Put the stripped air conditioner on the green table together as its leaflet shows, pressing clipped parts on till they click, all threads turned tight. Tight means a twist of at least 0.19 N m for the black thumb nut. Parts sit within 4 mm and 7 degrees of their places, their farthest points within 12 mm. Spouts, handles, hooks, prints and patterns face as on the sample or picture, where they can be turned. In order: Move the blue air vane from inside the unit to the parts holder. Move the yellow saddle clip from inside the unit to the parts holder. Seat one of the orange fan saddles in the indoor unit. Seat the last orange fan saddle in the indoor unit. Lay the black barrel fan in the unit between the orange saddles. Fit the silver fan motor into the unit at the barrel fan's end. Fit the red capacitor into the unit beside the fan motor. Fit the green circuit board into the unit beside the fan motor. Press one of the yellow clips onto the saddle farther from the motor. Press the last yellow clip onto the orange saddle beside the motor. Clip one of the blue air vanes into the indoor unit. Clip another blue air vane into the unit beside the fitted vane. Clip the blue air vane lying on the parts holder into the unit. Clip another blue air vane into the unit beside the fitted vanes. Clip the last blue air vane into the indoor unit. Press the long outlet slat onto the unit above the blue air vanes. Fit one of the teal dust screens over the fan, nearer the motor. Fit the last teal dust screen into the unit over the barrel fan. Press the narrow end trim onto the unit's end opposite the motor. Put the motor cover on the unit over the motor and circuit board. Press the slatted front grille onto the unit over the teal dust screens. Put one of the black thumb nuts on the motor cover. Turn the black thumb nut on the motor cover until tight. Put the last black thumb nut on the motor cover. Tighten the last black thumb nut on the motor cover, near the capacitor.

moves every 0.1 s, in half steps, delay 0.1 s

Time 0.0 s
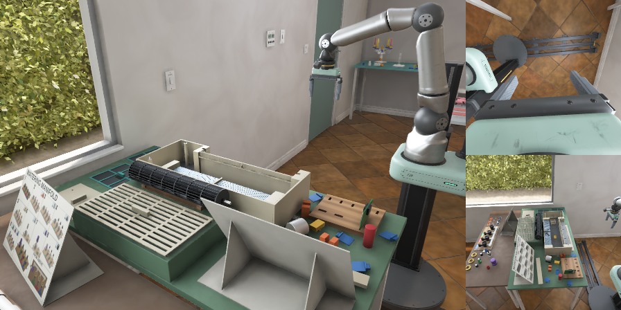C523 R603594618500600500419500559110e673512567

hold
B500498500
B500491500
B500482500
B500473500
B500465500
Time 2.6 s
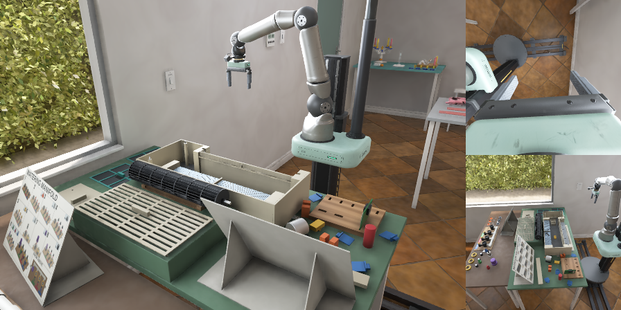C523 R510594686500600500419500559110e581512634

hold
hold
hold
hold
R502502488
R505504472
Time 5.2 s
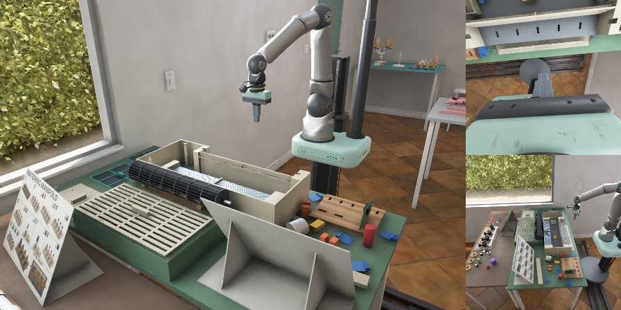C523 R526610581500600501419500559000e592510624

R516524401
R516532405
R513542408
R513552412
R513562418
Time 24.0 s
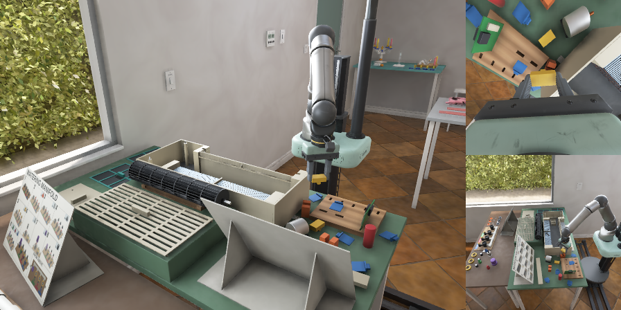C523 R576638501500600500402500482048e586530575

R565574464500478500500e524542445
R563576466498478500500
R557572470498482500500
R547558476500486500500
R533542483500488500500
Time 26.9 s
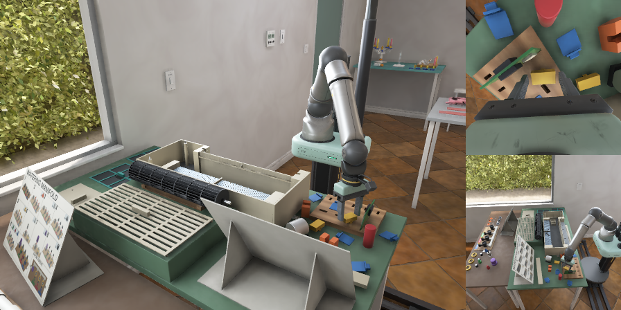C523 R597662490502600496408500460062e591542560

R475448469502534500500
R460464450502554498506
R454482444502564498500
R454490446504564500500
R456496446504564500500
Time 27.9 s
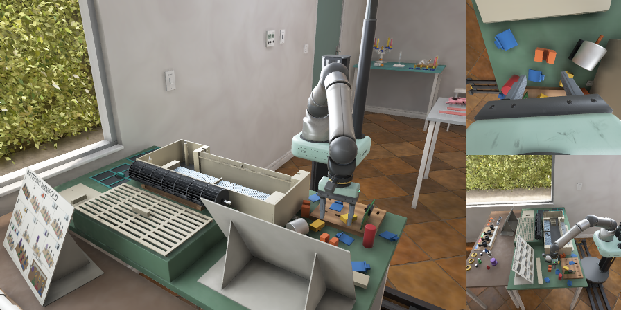C523 R575653464500600499419501558071e591563547

R487508483500518500500
R492504492500508500500
hold
hold
hold
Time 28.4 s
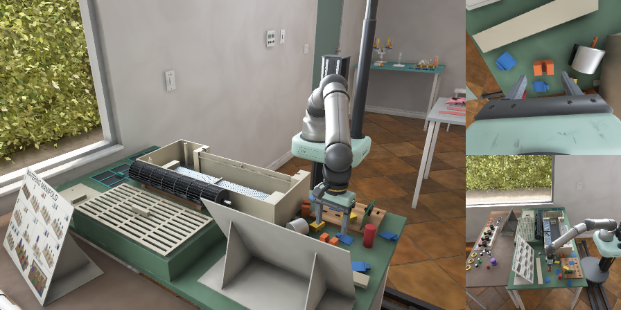C523 R572655461500600499427501568071e590567545

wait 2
R500508500
R498518500
R498534500
R498544500
R500548500
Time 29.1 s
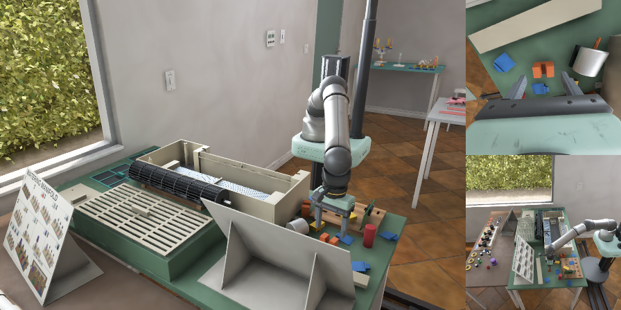C523 R572660461500600499427501568071e589570544

R500542500
R500530500
R500520500
hold
hold
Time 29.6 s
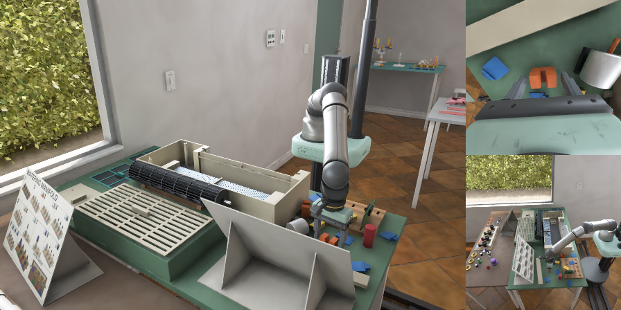C523 R572669461500600499427501568071e589574543

R500500500500500502460
R500502500500500502460
R500500500500500500460
R500500500500500500490
R500500500500500500490
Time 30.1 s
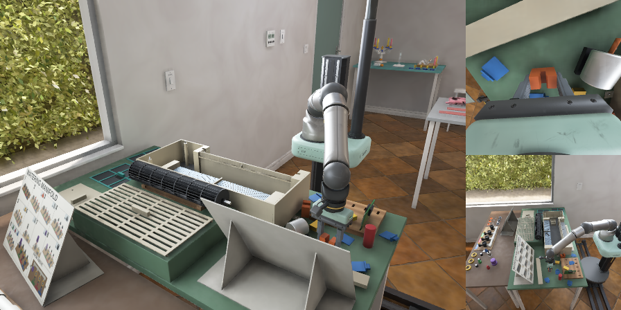C523 R572669461499600499427500568049e589574543

R500500500500500500490
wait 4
R500488500
R498474502500498500500
R491454514500484500500
R485438527500470500500
R478430543500456500500
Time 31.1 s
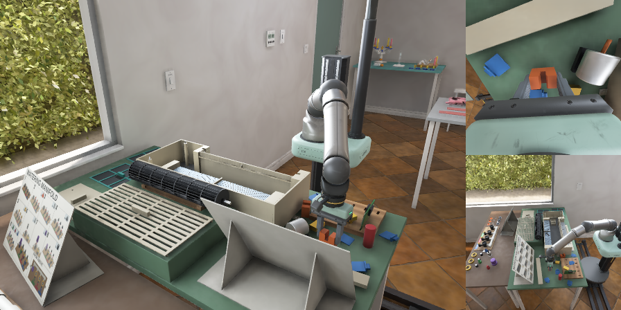C523 R571661463499600499421500562049e588565546

R472432553502444500500
R470438557502438500500
R470446557502438500500
R470452559502438500500
R468458559502438500500
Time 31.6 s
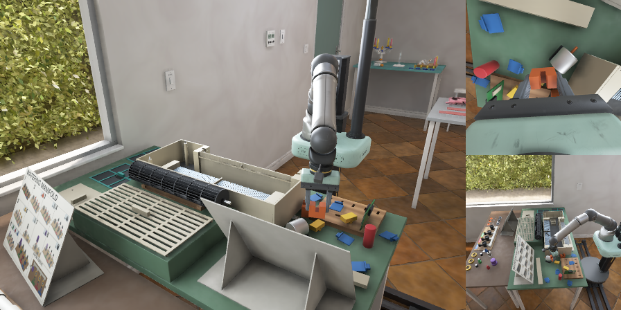C523 R563644478499600499401500511049e581546560

R468458559502438500500
R468460559502438500500
R468466561500438500500
R468474563500438498500
R468488565502440498500
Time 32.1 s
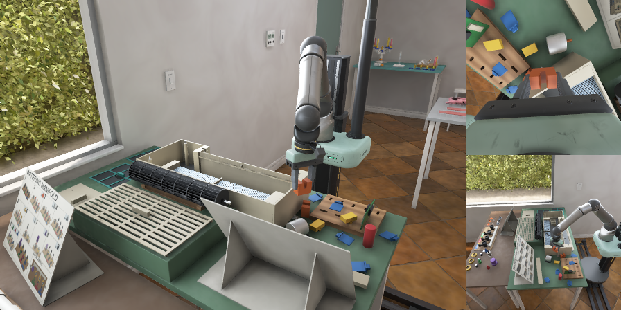C523 R554634495500600499412499453049e574533575

R468502561502442500500
R474510549500454500500
R481508537500468500500
R487506522500482500500
R494502510500492500500
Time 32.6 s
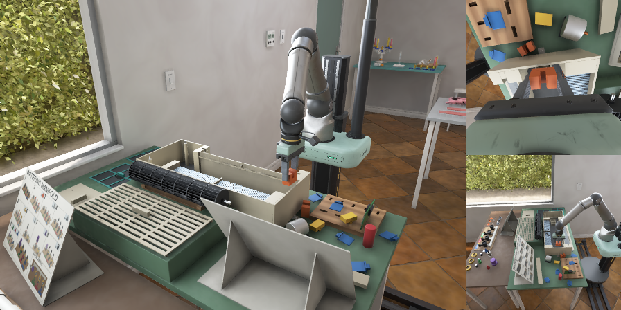C523 R547635509500600500440500420049e569529583

hold
hold
hold
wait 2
R500510500
R500522498
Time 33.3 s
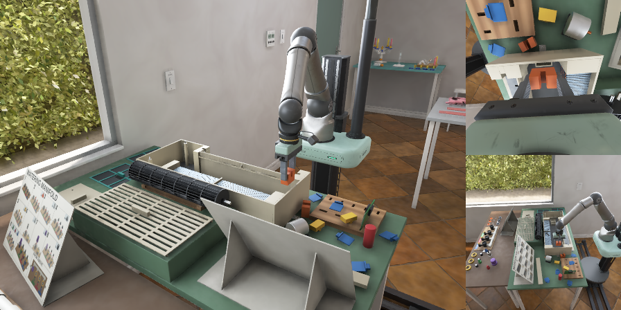C523 R547636510500600500442500419049e569530583

R498538498
R500552500
R500558500
R500556502
R500556502
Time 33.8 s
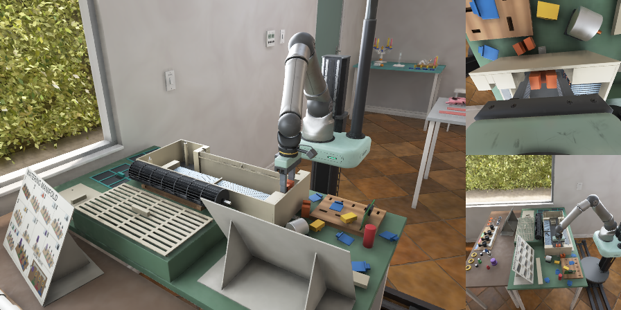C523 R547649509500600500442500419049e566535578

R500552500
R500540500
R500528500500500502500
R500522500
R500518500
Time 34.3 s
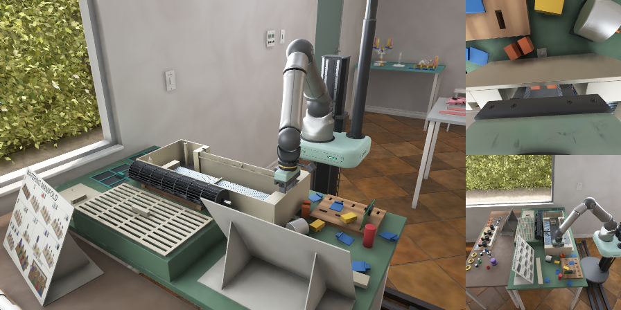C523 R547660509500600500442500419049e564540573

R500514500
R500512500
R500510500
hold
hold
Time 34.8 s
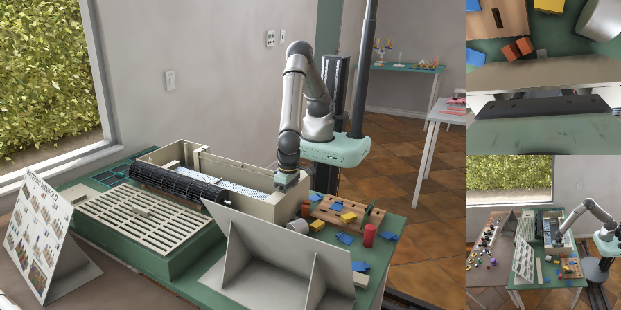C523 R547661509500600500442500419049e564541573

R500506500502500500513
R500502500
R500500500
hold
hold
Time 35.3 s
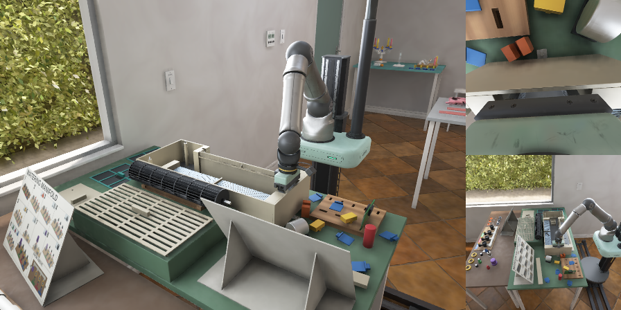C523 R547661509500600501442500419062e564541573

hold
R500488500
R500474500
R500454500
R500436500500500502500
R500422500502494506500
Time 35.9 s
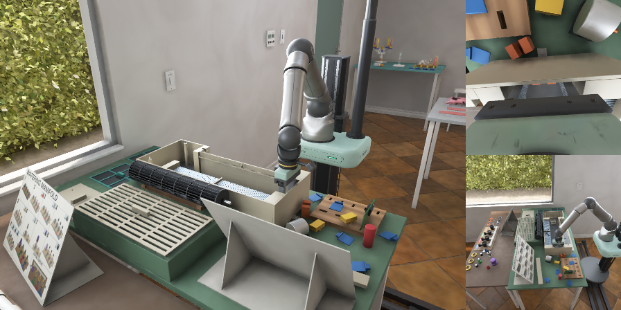C523 R547654509500600501442500419062e566536577

R504414500504484512500
R522418503507476520500
R546434504511470526500
R564476502513470528500
R570518505513474525497
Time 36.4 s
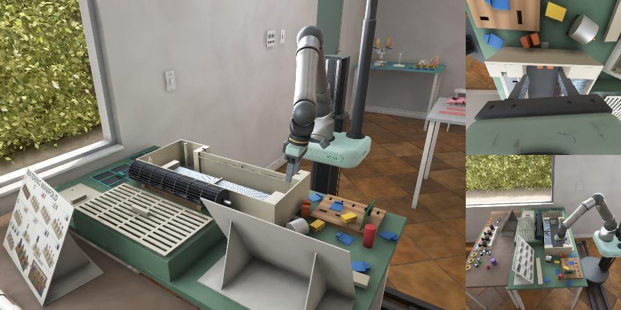C523 R554633510481598505460497409062e580527581

R554536504511480518500
R532536501509484514500
R514522501
R506510502502496502500
R502504502
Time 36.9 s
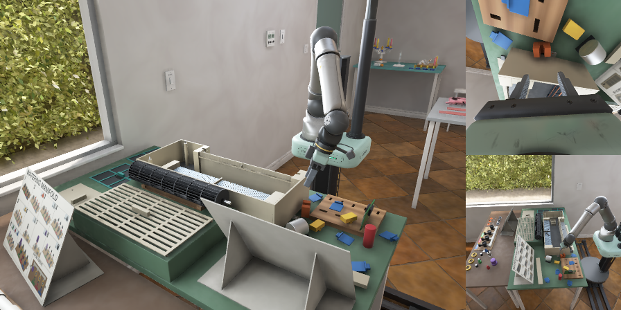C523 R564641510467594509474500403059e586529576

hold
hold
hold
hold
R500510498500504500503
R500522498500506500500
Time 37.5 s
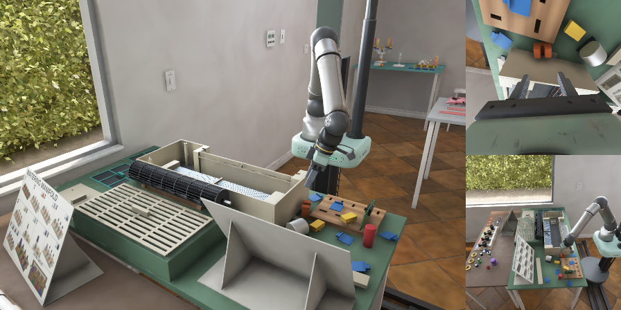C523 R564641511467594509474500403059e586530575

R498540498500506500500
R498554500
R500554500500502500500
R502544502
R500526500
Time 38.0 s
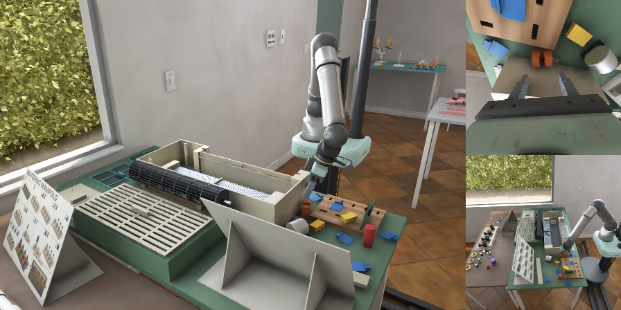C523 R564654510468594510470500405062e585536568

R500510500
hold
hold
hold
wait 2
R500512500
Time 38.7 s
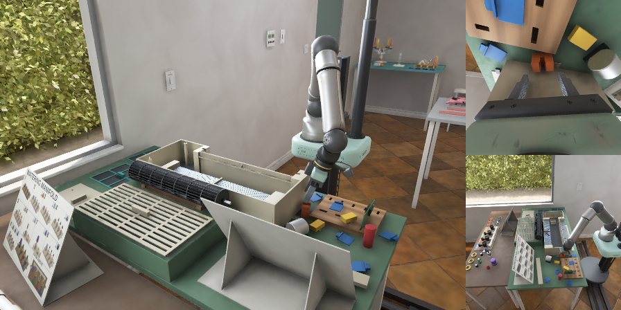C523 R564656510468594510470500405062e585536568

R500526500
R500542500
R500550500
R500544500
R500528500
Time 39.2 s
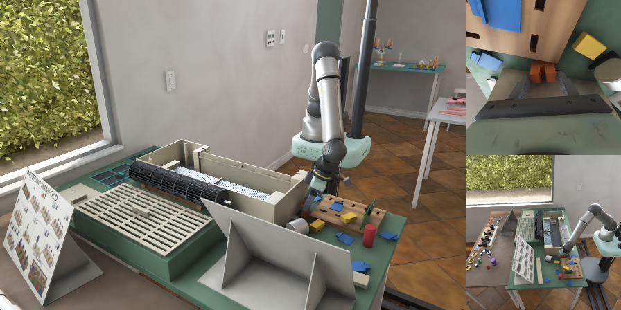C523 R564667510468594510470500405062e585542562

R500512500
hold
R500500500
R500500500500500502460
R500500500500500502460
R500500500500500500460
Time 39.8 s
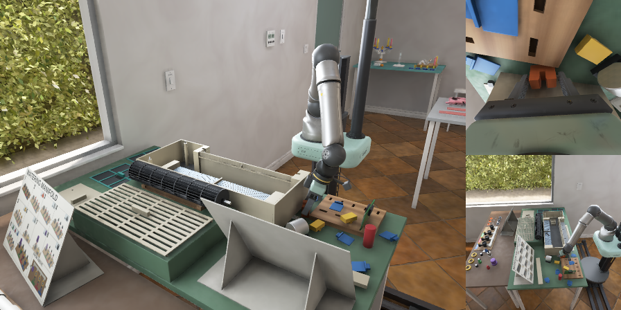C523 R564668510467594510470500405049e586543561

R500500500500500500490
R500500500500500500490
R500500500500500500490
hold
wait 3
R502492504
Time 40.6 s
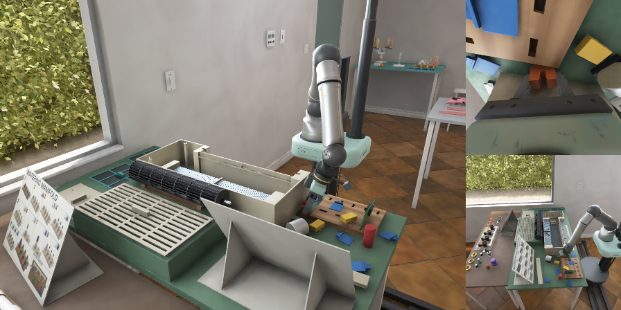C523 R564668510467594510470500405049e586543561

R502482508
R504476512
R505470514
R504454510
R502434504
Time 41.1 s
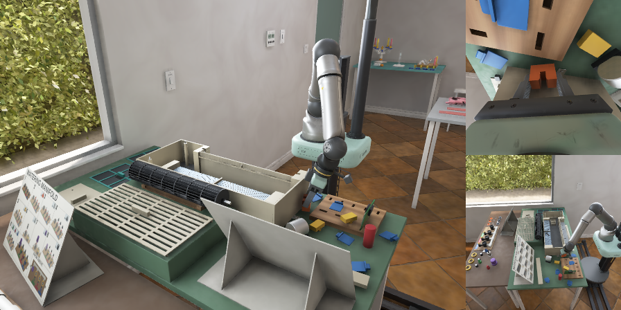C523 R565660513467594510470499405049e586537567

R500414502
R500398502
R498394502
R490400506
R459428523500502500500
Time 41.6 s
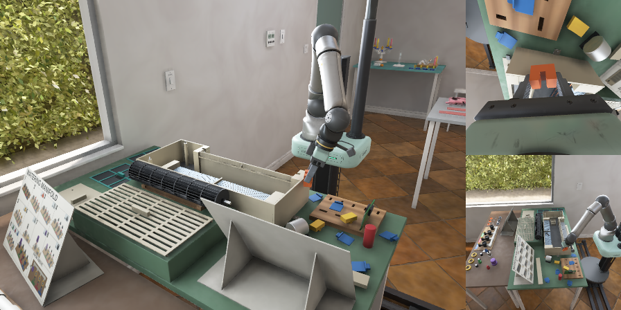C523 R564633514467594510470499405049e588525581

R428458541500506500500
R410480549500508498500
R408488551500506498500
R408494553500506500500
R408498553500508502500
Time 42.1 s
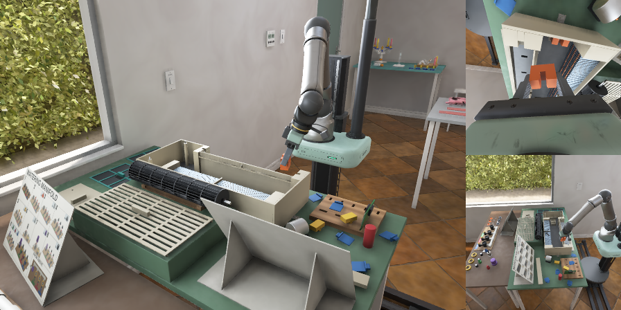C523 R541627527468594511465500406049e582521592

R408506553500508502500
R408512553500508500500
R408516553500508500500
R408520551500508500500
R410520551500508500500
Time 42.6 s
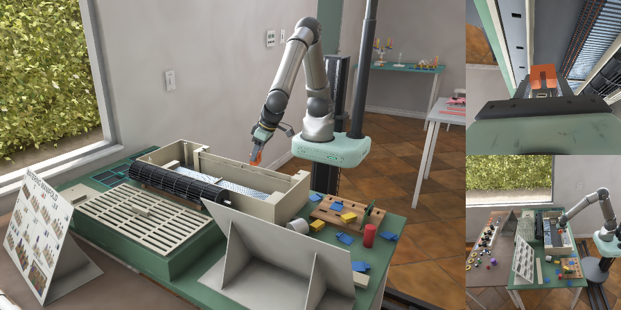C523 R515630542470594514457500410049e573522595

R410520551500508500500
R410520551500506502500
R410520551500506502500
R410522553500508500500
R410522551500508500500
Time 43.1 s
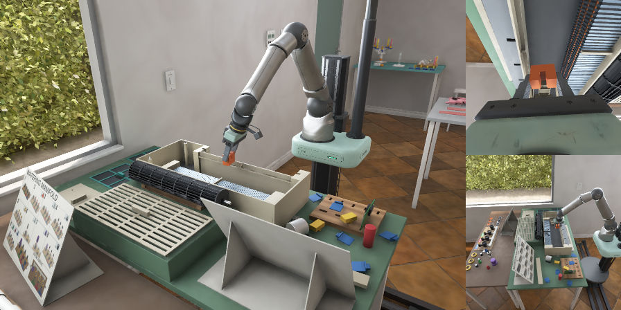C523 R490636557471594516451500413049e560527596

R410526551500508502500
R412532551500508502500
R412536549500506500500
R414538549500506500500
R418542547500506502500
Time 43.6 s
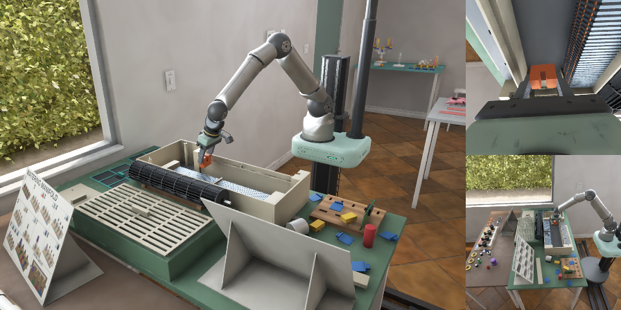C523 R465646571472594519445500417049e544537598

R422540543500506502500
R437532536500506502500
R453524526
R475512513
R492504506
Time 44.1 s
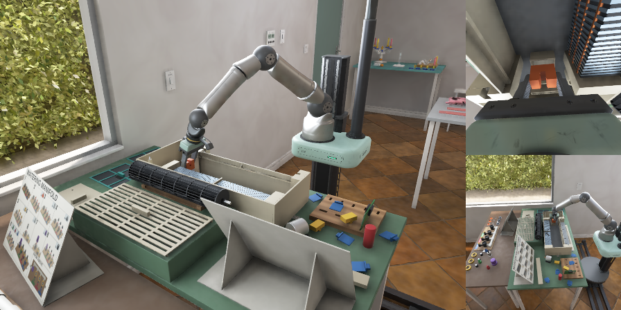C523 R450654580472594520442500419049e533547600

R498498500500500500500
hold
hold
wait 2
R502508500502500500500
R502518500
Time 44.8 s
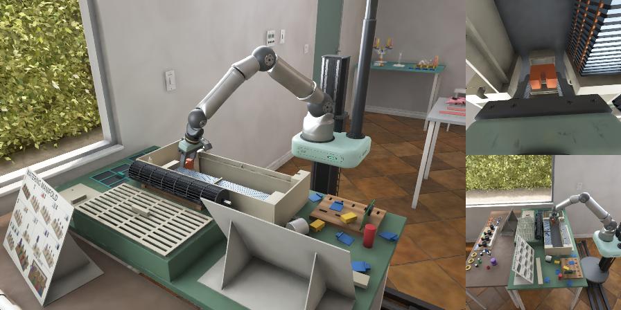C523 R449654580472594520442500419049e533548600

R502522498
R502522500
R500520500
R500516500
R500514500
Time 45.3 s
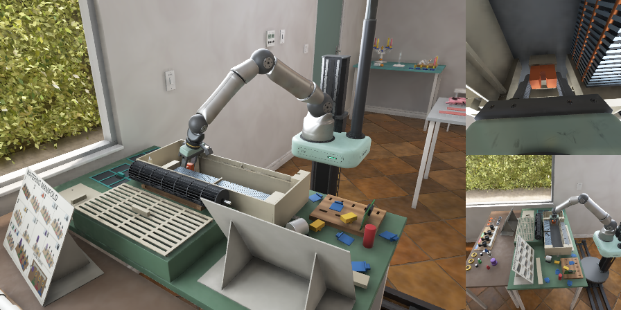C523 R450660580472594521441500419049e531550598

R500512500
R500510500
hold
hold
R500504500502502500513
R500502500
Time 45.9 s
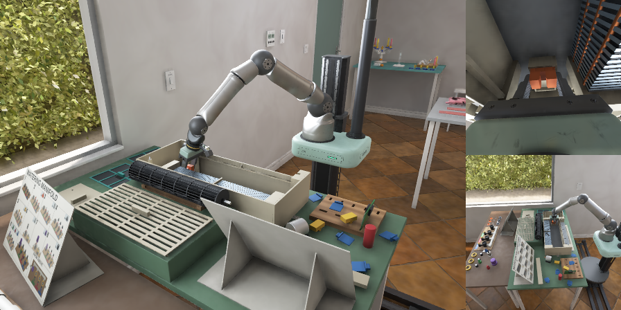C523 R450661580472594520441500419049e531551598

R500500500
hold
hold
hold
R500486500
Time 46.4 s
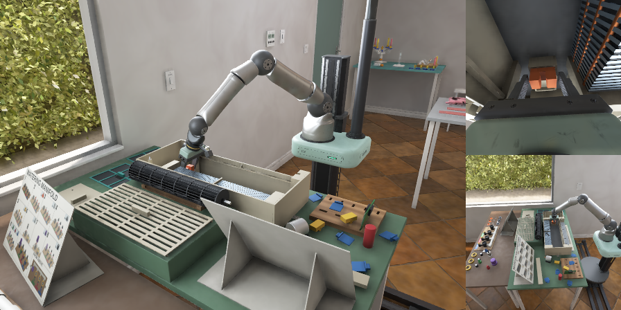C523 R450661580472594521441500419062e531551598

R500468500
R500442500
R500420500
R500410500
R500414500
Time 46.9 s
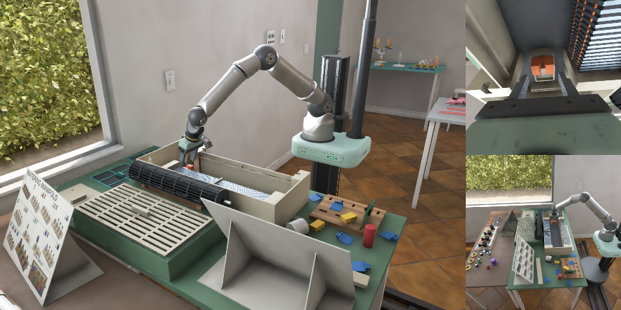C523 R450646580472594521441500419062e536543602

R500436500
R500460502
R500482500
hold
hold
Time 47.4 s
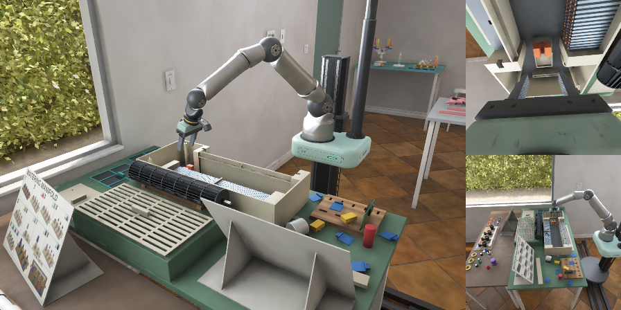C523 R450633580472594521441500419062e539539604

hold
hold
B500491500
B500475500
R496502504 B500462500
B500459500
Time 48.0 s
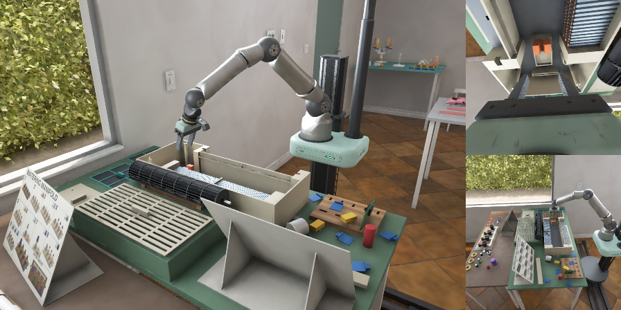C523 R444633584472594521441500419062e532539609

B500466501
B500481501
hold
hold
hold
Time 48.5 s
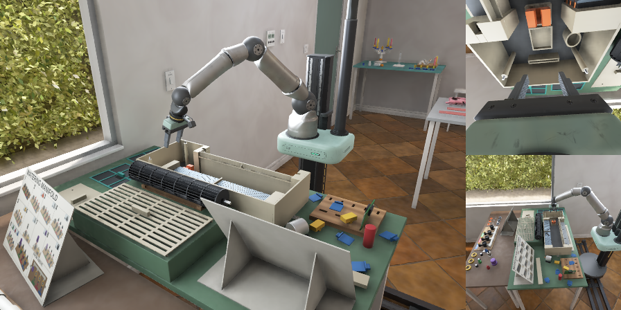C523 R434633591472594521441500419062e524539615

hold
hold
R500500498500500500505
R502498488
R505494474502500504515
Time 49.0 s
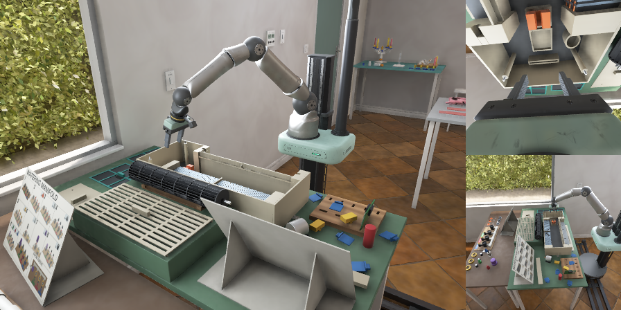C523 R435633590472594521441500419067e524539614

R508490452504500506500
R511486430506500508512
R513484416508500510500
R515480407510498510500
R516480405510500512500
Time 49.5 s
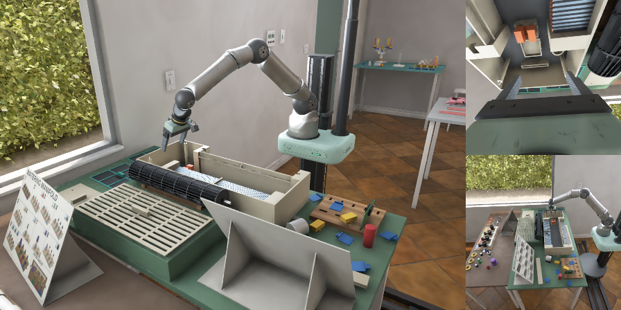C523 R438630573465590526441500419094e528542602

R514480404508500512500
R516480403508498512500
R516482403508500512500
R516486403506500510500
R516494403506500508500
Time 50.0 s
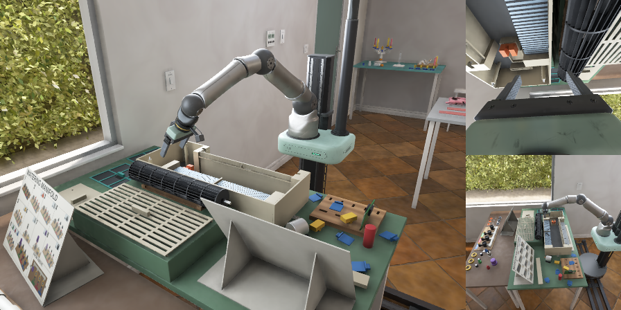C523 R442624545455583532441500419094e531553585

R516502405
R515510409502498502500
R513512428
R510510448
R503506472
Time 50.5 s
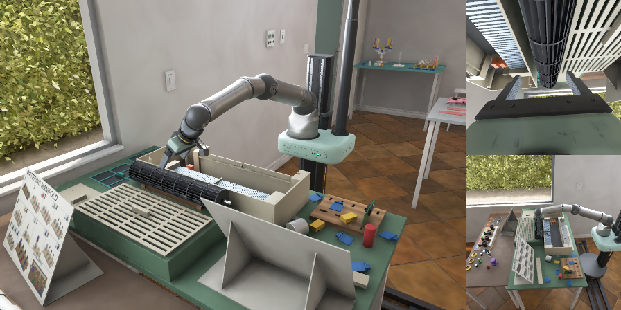C523 R446626522453581534442500419094e530576571

R500502488
hold
R500500500
hold
hold
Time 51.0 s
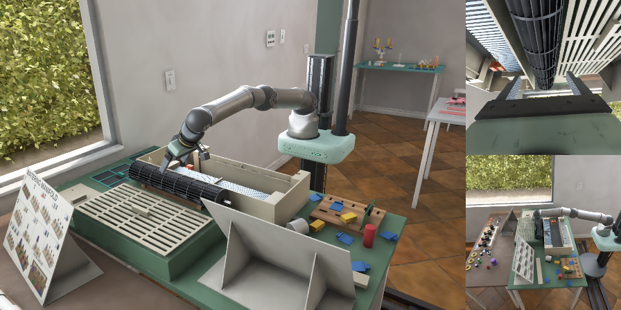C523 R446626519453581534442500419094e530580570

hold
R500510500
R500524502500502500500
R500542502
R500558500
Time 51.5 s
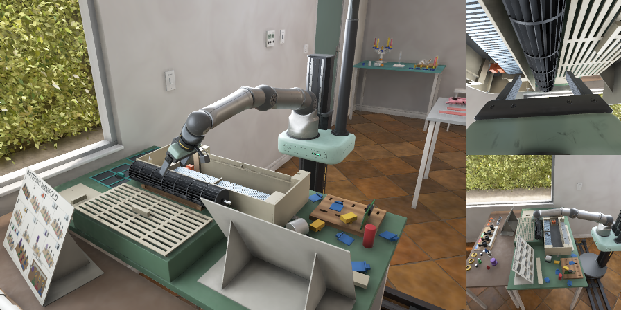C523 R446631520453581534441500419094e530580570

R500562500
R500556500
R500540500
R500526500
R500512500
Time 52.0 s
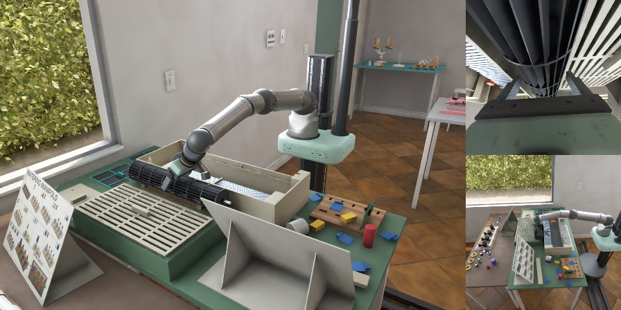C523 R446644520453581534441500419094e530584569

hold
hold
R500500500500500500460
R500500500500500500460
R500500500500500500460
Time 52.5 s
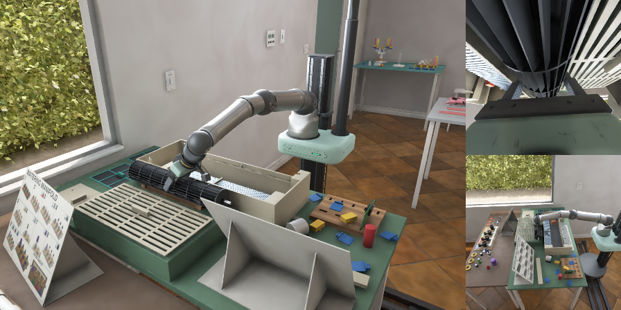C523 R446645520453581534441500419078e530584569

R500500500500500500490
R500500500500500500490
R500500500500500500490
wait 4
R500488500
R502474500
R504446504500500502500
R512426510
R535432519
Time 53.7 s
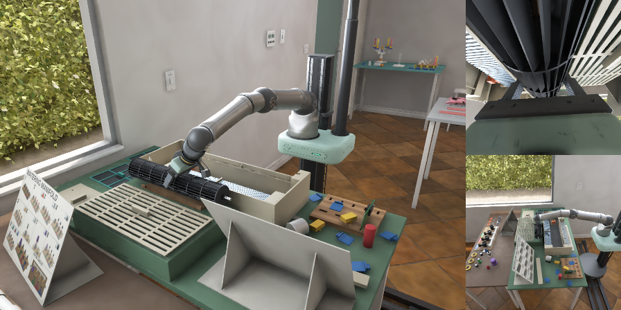C523 R447637520453581535441500419078e531576571

R561452530
R579474537
R589488539
R592496543
R592496543
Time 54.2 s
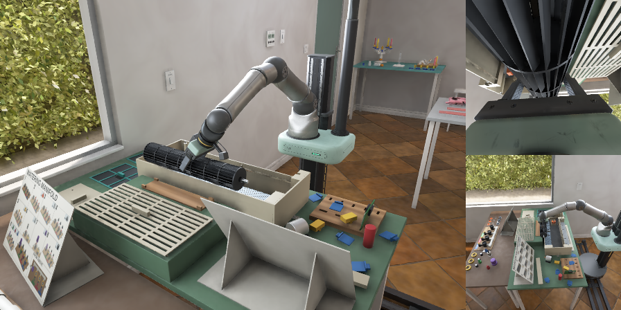C523 R466629529452581534441499419078e546547578

R592496543
R590498543
R586510543
R581526539
R559552528
